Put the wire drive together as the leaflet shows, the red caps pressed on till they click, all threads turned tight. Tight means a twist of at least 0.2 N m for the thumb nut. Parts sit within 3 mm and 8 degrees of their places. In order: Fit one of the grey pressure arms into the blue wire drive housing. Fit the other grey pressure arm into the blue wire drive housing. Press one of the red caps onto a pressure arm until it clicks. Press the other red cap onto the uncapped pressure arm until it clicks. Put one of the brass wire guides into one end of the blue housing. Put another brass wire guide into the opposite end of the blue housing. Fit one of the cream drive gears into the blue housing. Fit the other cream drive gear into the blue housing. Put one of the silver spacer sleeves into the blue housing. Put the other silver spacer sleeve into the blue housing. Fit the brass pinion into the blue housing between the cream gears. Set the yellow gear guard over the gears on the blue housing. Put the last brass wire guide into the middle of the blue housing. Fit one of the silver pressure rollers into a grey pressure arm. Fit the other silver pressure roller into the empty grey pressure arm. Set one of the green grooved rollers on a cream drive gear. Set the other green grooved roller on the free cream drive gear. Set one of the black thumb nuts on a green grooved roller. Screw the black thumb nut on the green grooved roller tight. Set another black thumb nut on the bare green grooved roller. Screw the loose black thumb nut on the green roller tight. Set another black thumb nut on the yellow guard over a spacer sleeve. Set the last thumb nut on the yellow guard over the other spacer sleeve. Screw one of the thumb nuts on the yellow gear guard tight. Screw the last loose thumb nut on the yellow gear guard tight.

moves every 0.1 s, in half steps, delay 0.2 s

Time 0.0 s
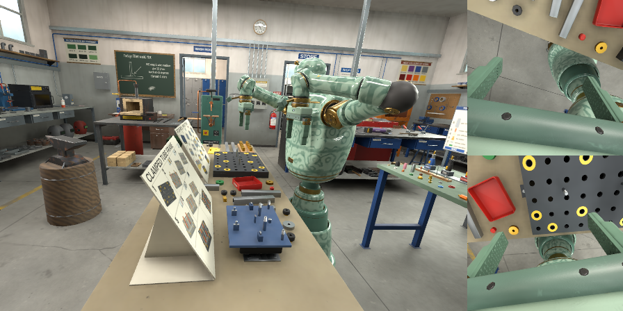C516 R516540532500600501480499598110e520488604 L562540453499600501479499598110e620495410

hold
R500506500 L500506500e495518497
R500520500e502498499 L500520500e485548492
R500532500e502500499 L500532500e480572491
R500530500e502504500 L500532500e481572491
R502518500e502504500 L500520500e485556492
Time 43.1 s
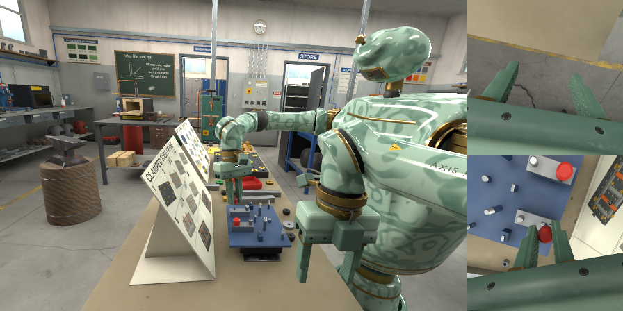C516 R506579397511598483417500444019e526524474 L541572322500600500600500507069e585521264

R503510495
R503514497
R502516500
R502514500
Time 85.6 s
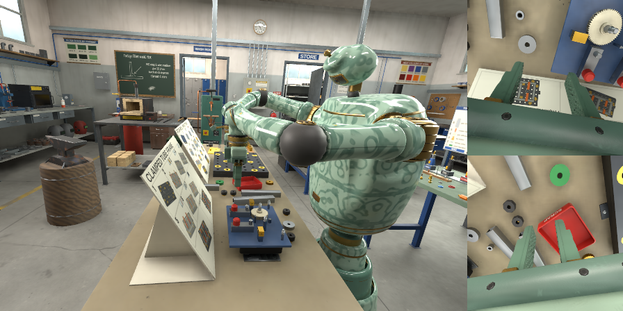C516 R500572482499600500508500600028e537501542 L506572421501600499507499400058e536522355

hold
hold
B500499500
B501495500
B501490500
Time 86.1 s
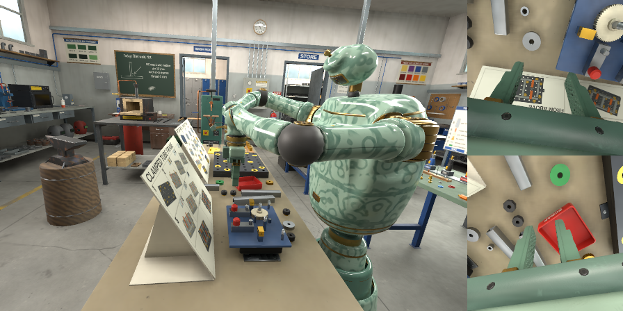C516 R500572482499600500508500600028e537501542 L505572422500600500507500400058e536522357

B502484500
B503478500
B503473500
B504468500
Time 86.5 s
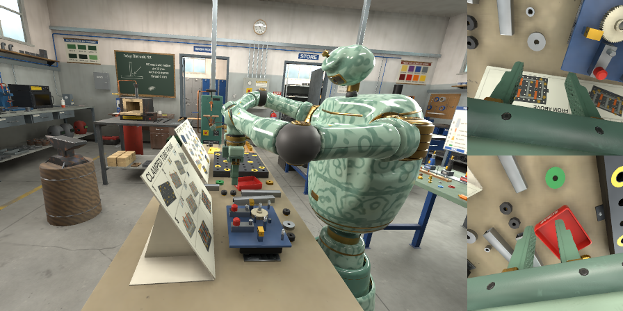C516 R499572485499600500508500600028e536501546 L504572425500600500507500400058e535523360

B505463500
B505459500
B506453500
L501498502 B506448499
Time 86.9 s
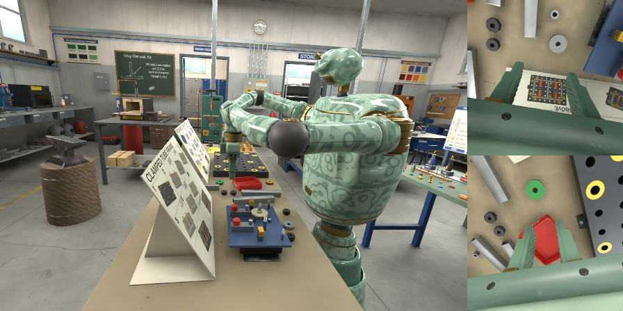C516 R496572498499600500508500600028e533501558 L501572438500600500507500400058e532523373

B507445499
B507442500
B508439500
B508437500
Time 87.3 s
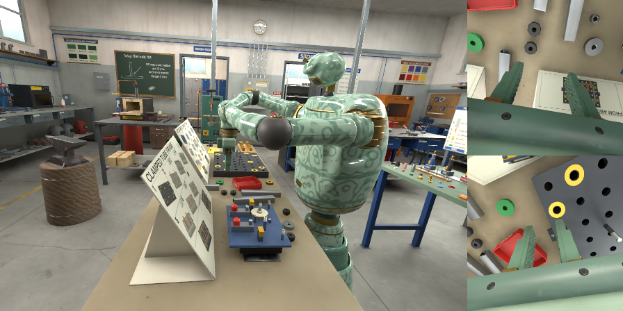C516 R492572519499600500508500600028e529501579 L497572459500600500507500400058e528523394

B508434500
B508433499
B509429500
B509429500
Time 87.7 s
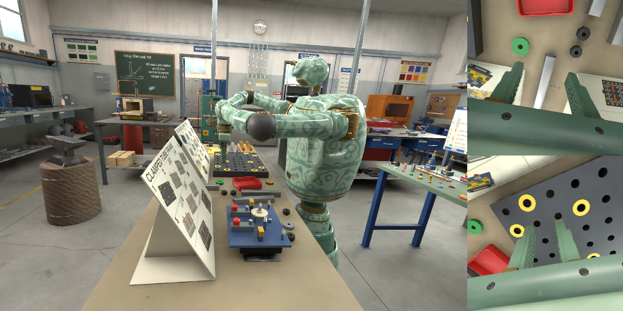C516 R487572545500600500508500600028e524501605 L491572485500600500507500400058e523522419

B509430500
B509429499
B509430499
B509430500
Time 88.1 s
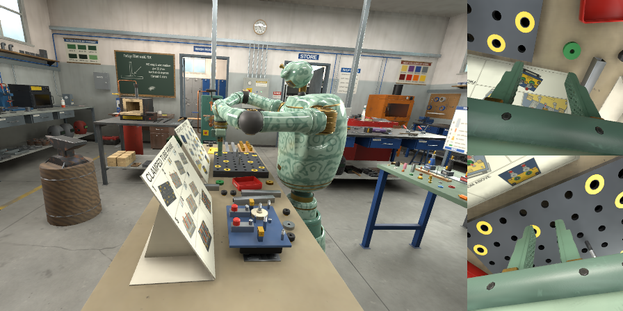C516 R481572574500600500508500600028e518501634 L485572514500600500507500400058e516523448

B508432500
B508433500
B508435500
B508438499
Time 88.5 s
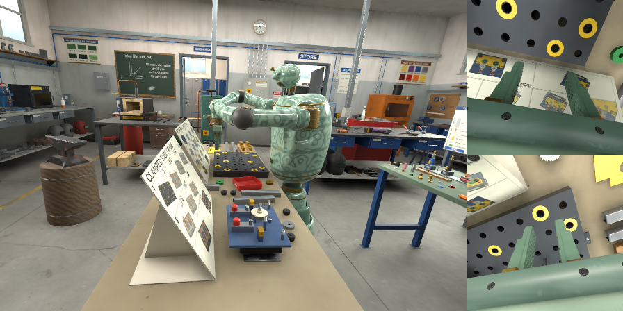C516 R475572602500600500508500600028e512501662 L479572542500600500507500400058e510522477

B507443499
B507445500
B506449500
B506453500
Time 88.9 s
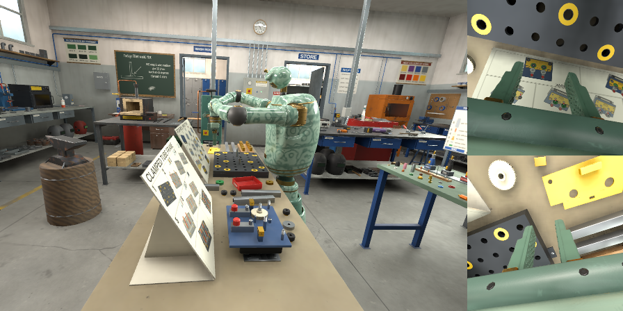C516 R470572628500600500509500600028e507501688 L474572568500600500507500400058e505522502

B506458500
B505462500
B504467500
B503473500
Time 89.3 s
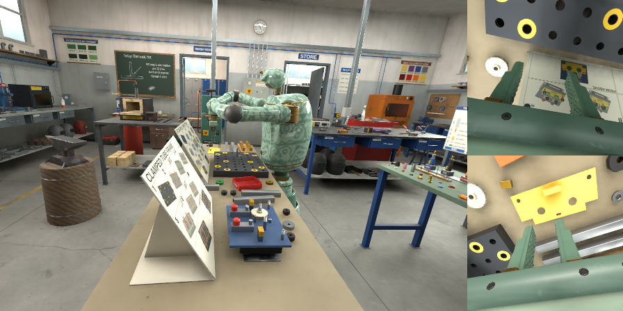C516 R466572646499600500508500600028e503501707 L471572586500600500507500400058e501522522

B503478499
B502483500
B501489500
hold
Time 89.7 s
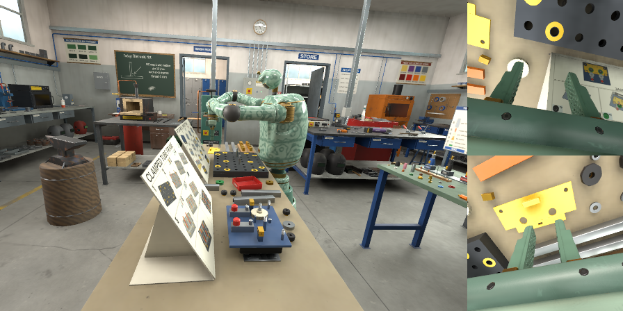C516 R463572659499600500509500600028e501501719 L468572599500600500507500400058e499522534

hold
hold
hold
hold
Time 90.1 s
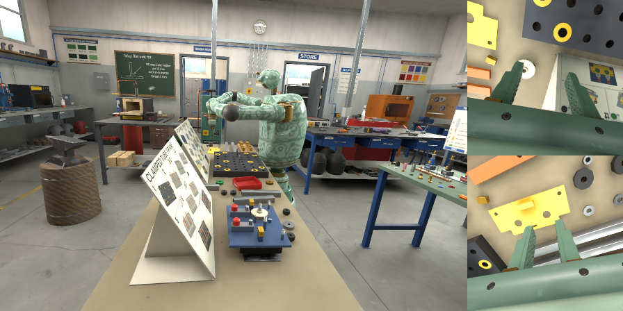C516 R463572662499600500509500600028e500501722 L467572602500600500507500400058e498522537

hold
hold
R491508519500504500504 L491508504500482500510
R480520540500512500500 L479516509500460500500
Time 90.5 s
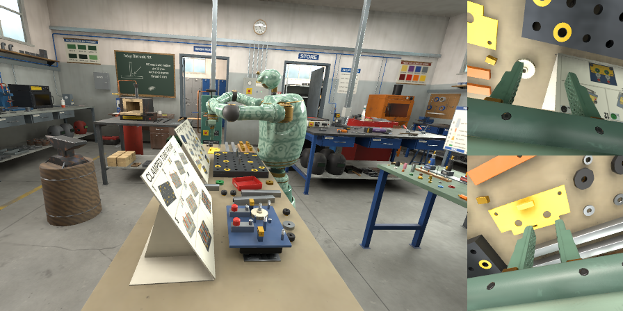C516 R463572662499600500509500600028e500501722 L467572602500600500507500400058e498522536

R463538569500526500500 L470524515500430502500
R452552587500538500500 L467528517500408502500
R450562595500542500500 L467530517500394502500
R454564588500538500500 L468528515499392504500
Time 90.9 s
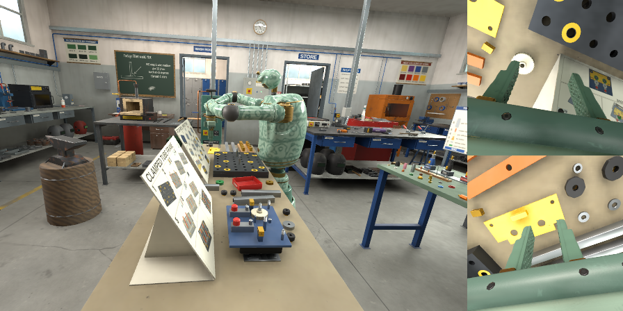C516 R458576669500600500518500598032e502503725 L464575604501600500533500406068e497522539

R471560561502526500500 L468528513499390504500
R487548530502512500500 L470528513501390504500
R496526509 L470534513501390502500
R500508500 L472538512501400502500
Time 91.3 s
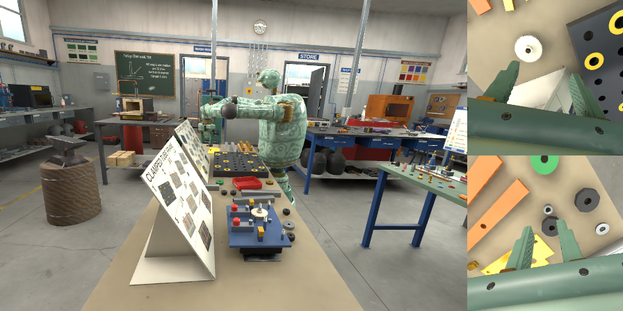C516 R449589686501600500542500591032e503512729 L456581607500600500590499456068e496521546

L479542509500424502500
L488538505500454502500
L496524501500480502500
hold
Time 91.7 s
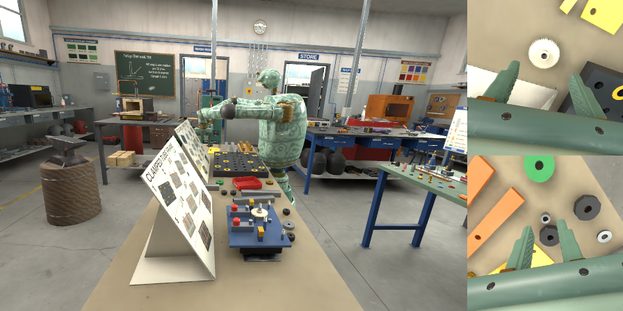C516 R448592687500600500543500590032e502513729 L451589610500600500597500524068e495522553

L502500500
hold
R500500500 L502500500
R502512499 L502512500
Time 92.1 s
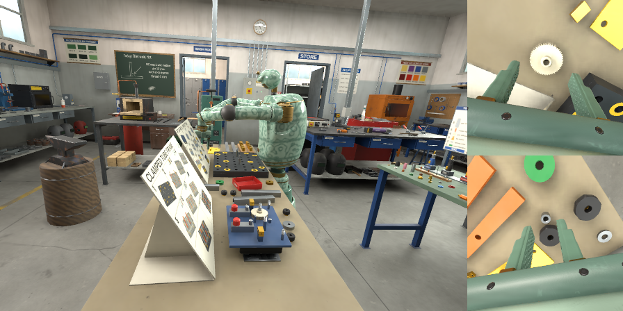C516 R448592687500600500543500590032e502513729 L450593610500600500594500533068e495524554

R505528497 L502528500
R504546499 L502546500
R504554499 L502554500
R504546499 L502546500
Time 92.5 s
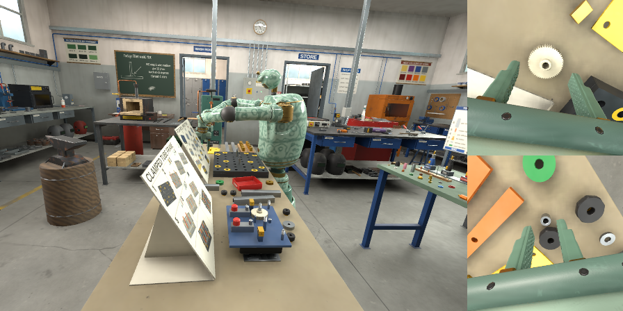C516 R449596687500600500543500590032e502515728 L450597610500600500595500533068e495526555

R502528499 L502530500
R502512500 L502512500
hold
hold
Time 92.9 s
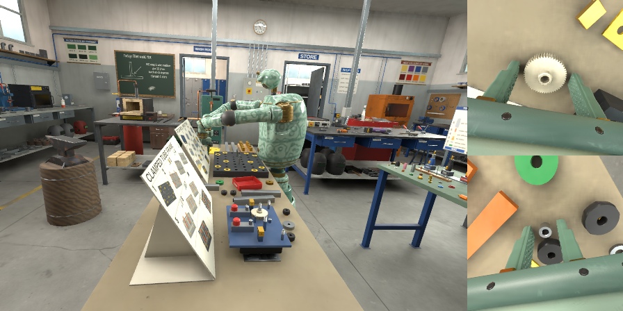C516 R449605686500600500543500590032e501520727 L450605610500600500595500532068e495532556

R500498500500500500468 L502498500500500500460
L502498500500500500460
L500498500500500500460
L500500500500500500490
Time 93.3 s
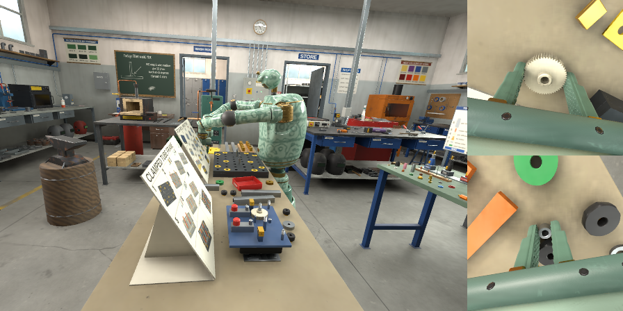C516 R449605687500600500543500590014e501520727 L450605610500600500595500532051e495532556

L502500500500500500490
L502498500500500500490
hold
hold
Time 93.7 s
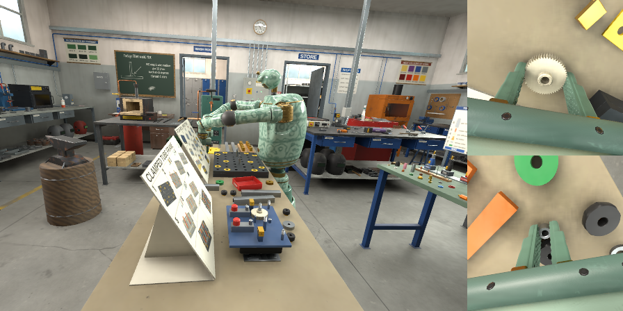C516 R449605686500600500543500590014e501520727 L450605610500600500595500532051e495532556

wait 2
R502480500 L500480498
R501456502500502500500 L502458499
R503422505 L514428495e497448477
R508400508500504500500 L529412491e501434461
R511384513500504500500 L552412480e505430444
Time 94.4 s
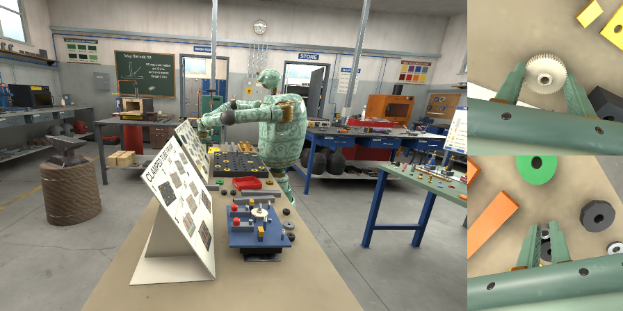C516 R449601687500600500544500590014e502518728 L450601610500600500595500532051e495530555

R513390515500504500500 L573428468
R509412514500504498500 L575440444
R508440510 L564446423
R503468505 L543452406
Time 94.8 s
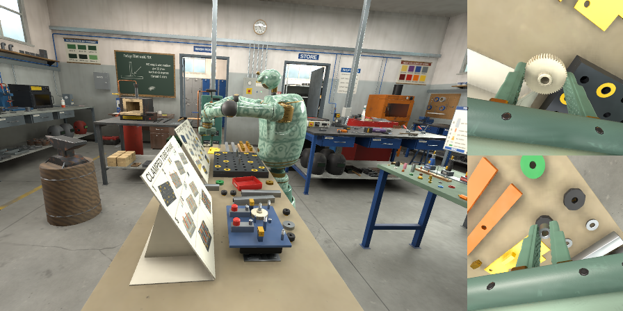C516 R451579689499600500546501589014e507508733 L460585606499600500595501532051e496516544

L525458405
L512466423500498498500
R502500500 L504478448
L502488474
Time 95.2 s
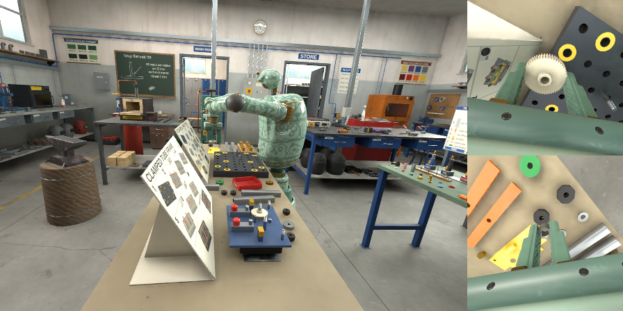C516 R452571691500600500547500588014e509504733 L469575589499600500595501532051e504509525

hold
L500498498
hold
hold
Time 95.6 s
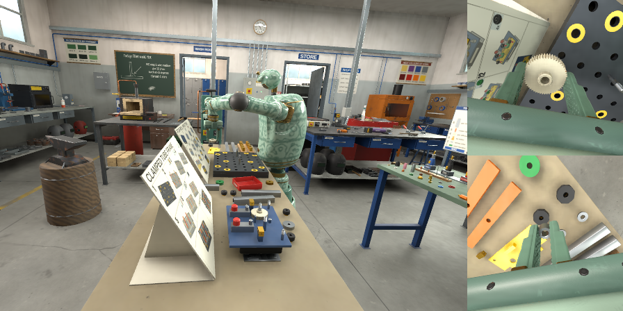C516 R452571691500600500547500588014e509504734 L470572582500600500594500533051e507507520

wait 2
B499503500
B498508500
B498512500
B497516500
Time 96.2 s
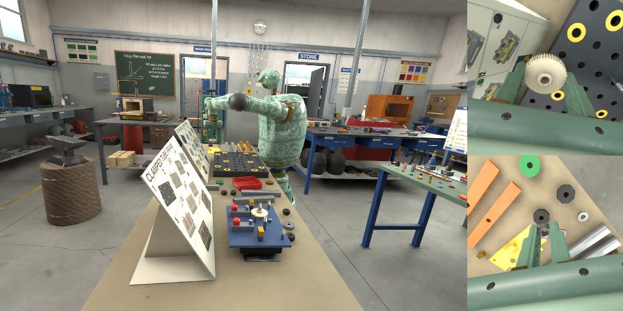C516 R452572690500600500547500588014e509504733 L470572581500600500594500533051e507507519

B496520500
B495524500
B494529500
B493533500
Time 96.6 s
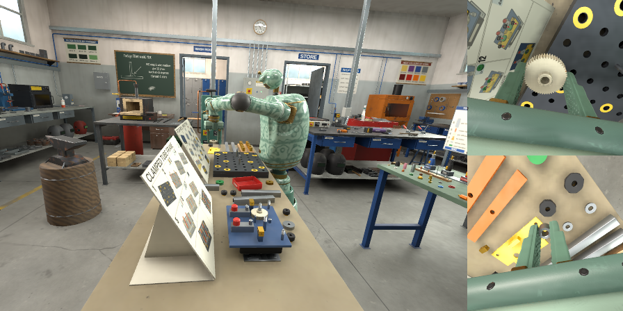C516 R453571684500600500547500588014e511504727 L472572575500600500594500533051e509507513

B493536500
B492540500
B491543501
B491545501
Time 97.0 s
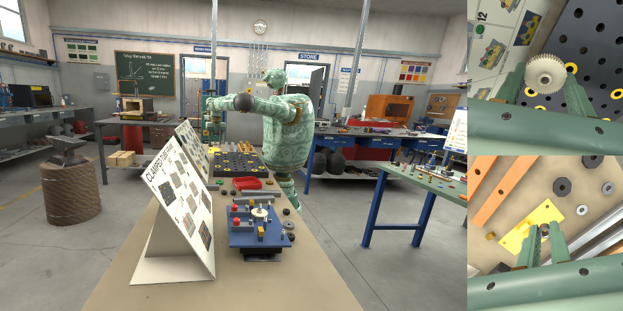C516 R458571669500600500547500588014e514504714 L476572560500600500594500533051e513507500

B490549500
B489551500
B489554500
B489556501
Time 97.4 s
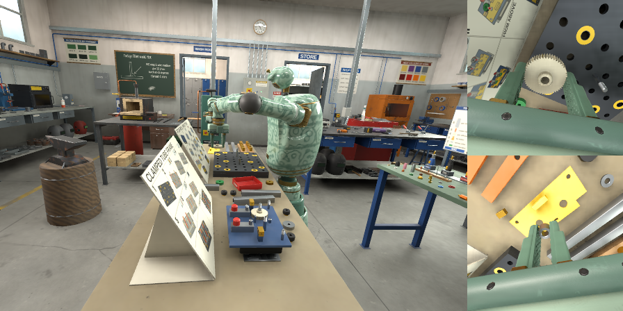C516 R462571653500600500547500588014e519504696 L481572544500600500594500533051e518507482

B488559500
B487560500
B487561500
B487563501
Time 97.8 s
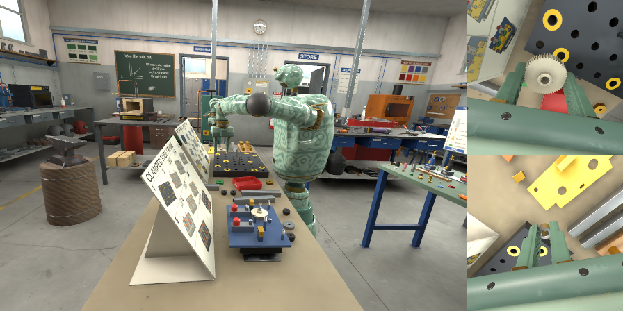C516 R470571627500600500547500588014e526504673 L488572518500600500594500533051e525507459

B487564501
B487564501
B487564500
B487564500
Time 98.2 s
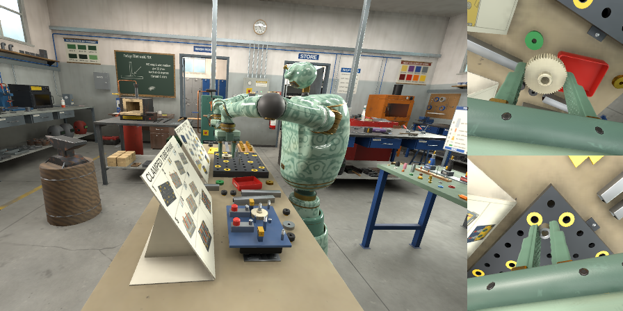C516 R477571601500600500547500589014e533504647 L496572492500600500594500533051e532507433

B487564500
B487564501
B487564501
B487561500
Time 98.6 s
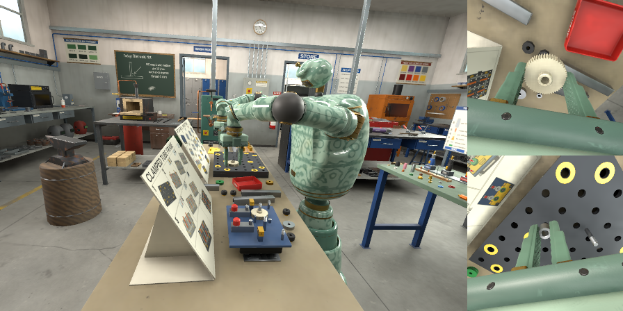C516 R485571575500600500546500589014e541504621 L503572466500600500594500533051e540507407

B488560500
B488559500
B488557500
B488556500
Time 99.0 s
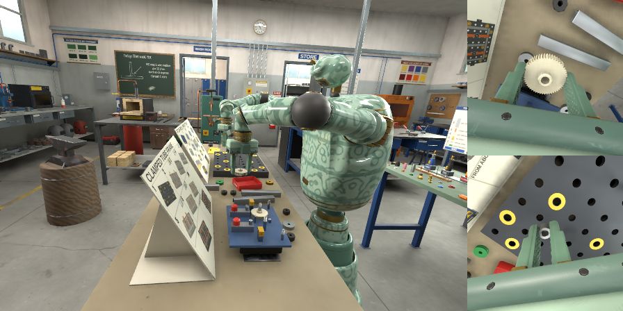C516 R492571549500600500546500589014e548504595 L511572440500600500594500534051e547507382

B489553501
B490551501
B491548500
B491544500
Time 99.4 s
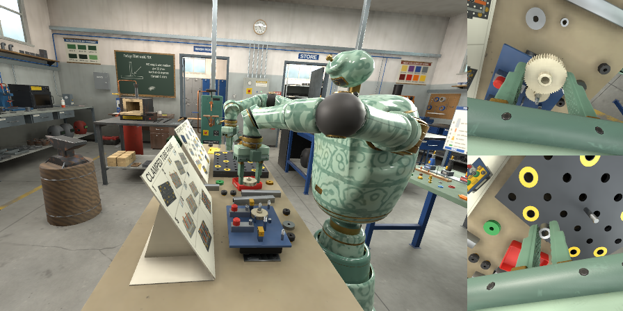C516 R499571527500600500546500589014e554504573 L518572418500600500594500534051e554507359

B491541500
B492538500
B493535500
B494530501
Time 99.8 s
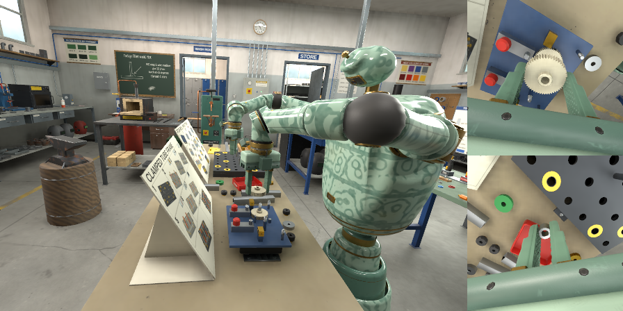C516 R504571509500600500546500589014e560504554 L523572400500600500594500534051e560507341

B495526501
B495523500
B496519500
B497514500
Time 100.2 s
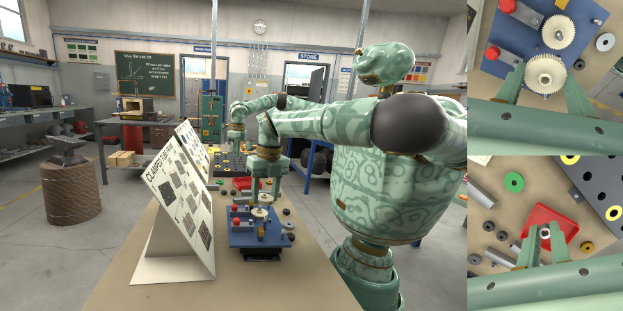C516 R507571498500600500546500589014e563504541 L526572389500600500594500534051e563507328

B498510500
B499506500
hold
hold
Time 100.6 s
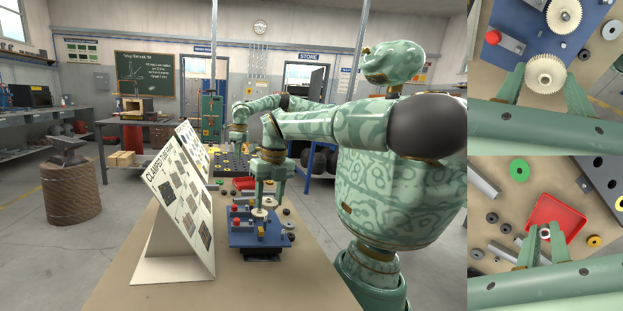C516 R509571492500600500546500589014e565504535 L528572383500600500594500534051e565507321

hold
L502496499500486500500
L501494496500468500500
L501492496500450500500
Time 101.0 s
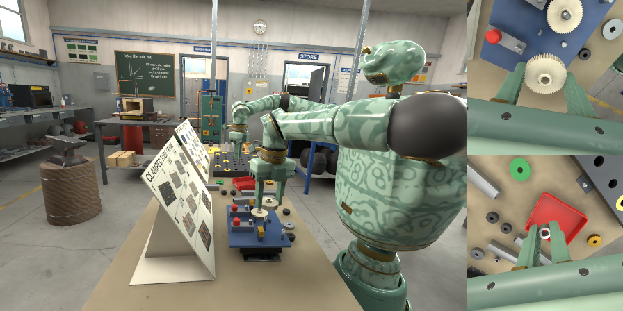C516 R509571491500600500546500589014e565504535 L528572383500600500594500534051e565507321

L501494496500442500500
L503496497500442502500
L503500495500442502500
L501504496500432500500
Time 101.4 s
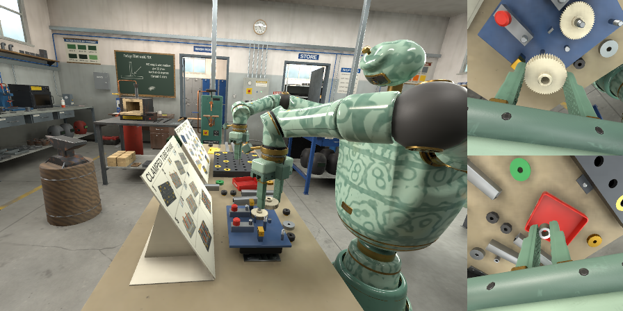C516 R509571491500600500546500589014e565504535 L528571382500600500576500566051e566504321

L500506498502418500500
L502508499500410502500
L502510499500414502500
L502516500500438500500
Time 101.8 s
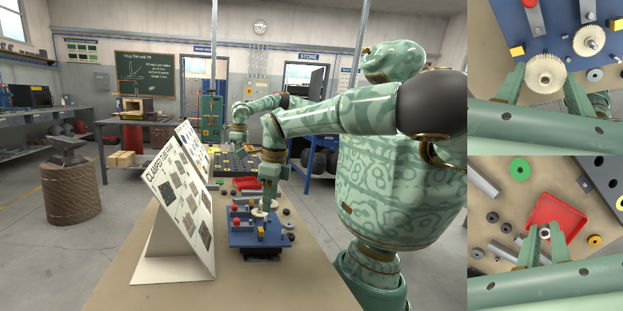C516 R509571491500600500546500589014e565504535 L528572381500600500532500595051e567500322

L500518500500464500500
L500516500500484500500
L502508500
hold
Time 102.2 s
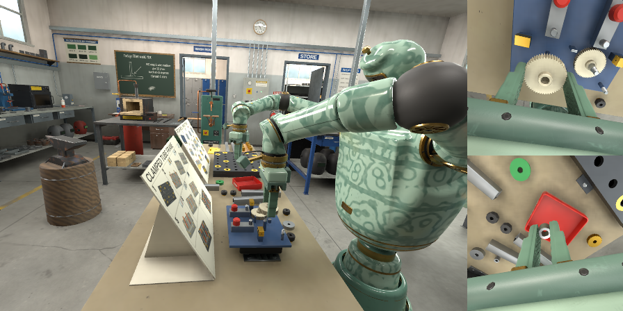C516 R509571491500600500546500589014e565504535 L528575381500600500494500600051e566498324

L502500499
hold
L500500500
hold
L498502501
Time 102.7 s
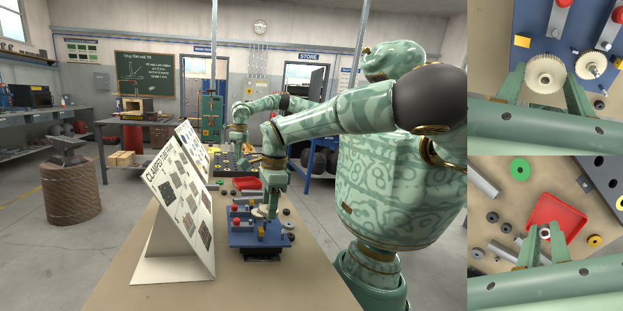C516 R509571491500600500546500589014e565504535 L528576381500600500493500600051e566498324

L496504501
L494506501
L494506501
L496510501
L498514500
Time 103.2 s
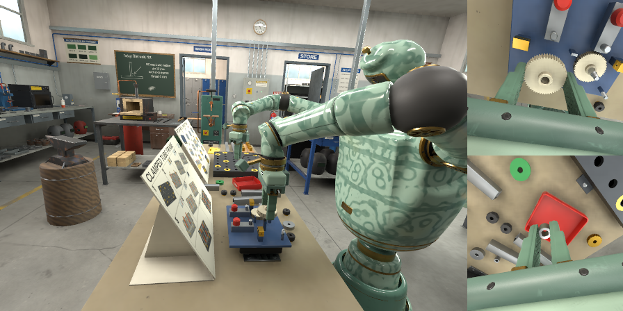C516 R509571491500600500546500589014e565504535 L527577381500600500493500600051e566499324

L500520500
L502524500
L502528500
L502528499
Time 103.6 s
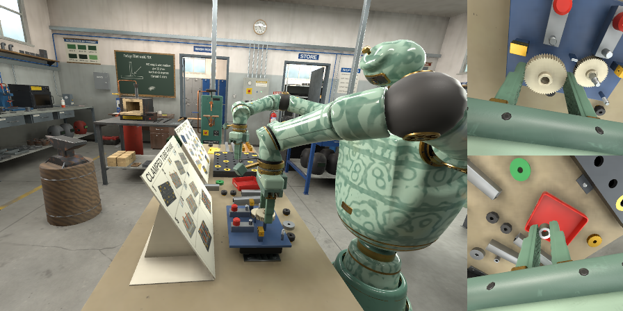C516 R509571491500600500546500589014e565504535 L526580381500600500493500600051e565501325

L500530498
L500530500
L500524500
L500520500
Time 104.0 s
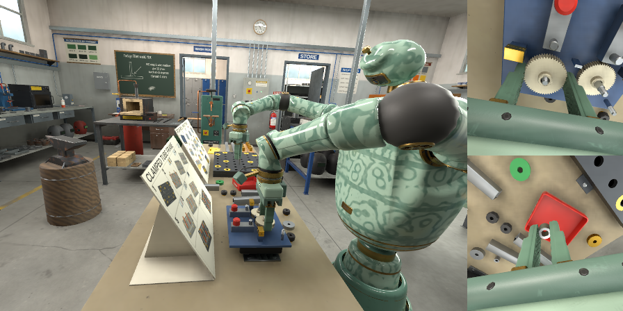C516 R509571491500600500546500589014e565504535 L526586381500600500493500600051e564505325

L500512500
hold
hold
L500502500500500500510
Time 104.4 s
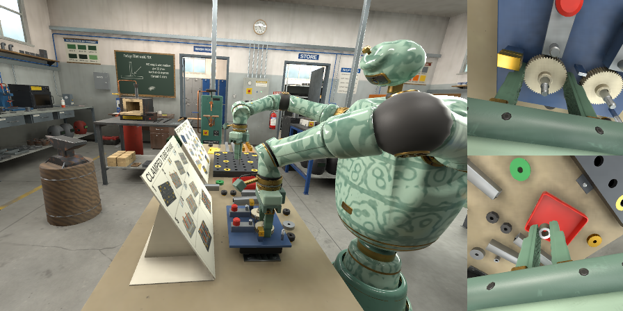C516 R509571491500600500546500589014e565504535 L526590381500600500493500600051e563507325

L500502500500500502507
hold
hold
L502498499
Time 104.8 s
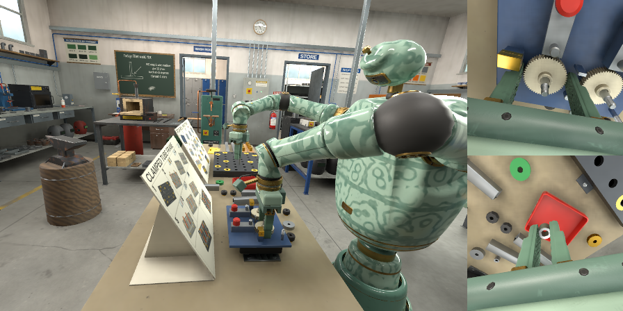C516 R509571491500600500546500589014e565504535 L526590381500600500493500600058e563507325

L502482500
L500458500
L499426504500504500500
L495410511500510498500
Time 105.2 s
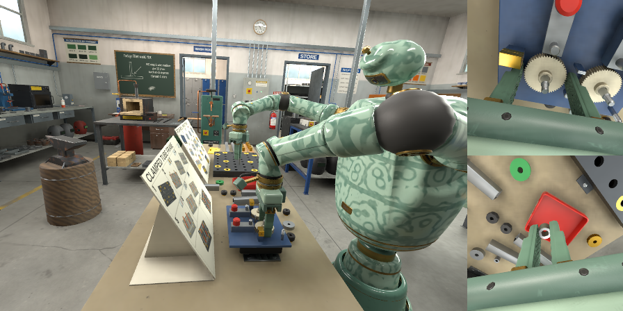C516 R509571491500600500546500589014e565504535 L526588381500600500493500600058e563506325

L479424534500520498500
L463452561498530500500
L450486589498546500500
L446510606500558500474
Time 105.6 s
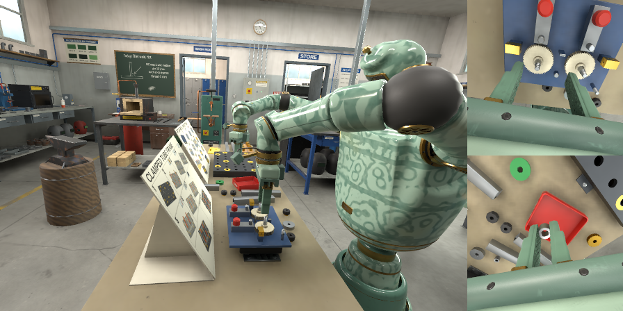C516 R509571491500600500546500589014e565504535 L523573386500600500503500600058e564499327

L459524620500566500500
L479528622500568500500
L503530626500568500500
L520534622501564502500e493536599
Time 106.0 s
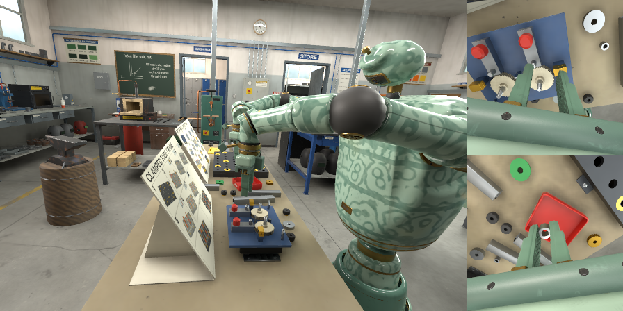C516 R509571491500600500546500589014e565504535 L514575408501600500543500590032e556505347

L529550610501556502500
L526564587501546502500
L516566551502530500500
L507554520501516502500
